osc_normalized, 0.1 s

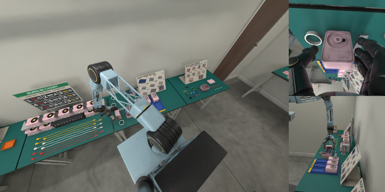R 617 146 884, -10 -42 -90, 97 -23 0, 100, tips 0 -63 176, 30 61 178, 0 60 178, -30 61 178. Camera 1 161 1937, 49 -34 -80, -57 -82 0

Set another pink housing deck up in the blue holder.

[0.002, 0.007, 0.000, -0.123, 0.033, -0.004, -0.32, 0.000, 0.000, 0.000, 0.000, 0.000, 0.000, 0.000, 0.000, 0.000, 0.000, 0.000, 0.000]
